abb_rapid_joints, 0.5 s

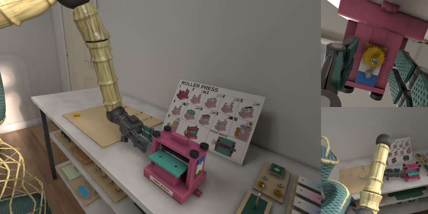R joints 119 -2 11 107 -112 -83 -15, 784 -310 84, 50 -85 -19, 86 51 -1, 54. Torso joints 618. Base. Camera 634 -856 442, 30 89 -35, 95 -29 7
MoveAbsJ [118.8,-1.8,10.8,107.1,-112.0,-82.6,-15.4], vmax, fine, tool0;
g_MoveTo 54.0;
Set_torso [617.6];
Set_base [0.0,0.0,0.0];

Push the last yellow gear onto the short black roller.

MoveAbsJ [126.8,0.4,24.4,118.1,-104.2,-74.9,-24.2], vmax, fine, tool0;
g_MoveTo 58.3;
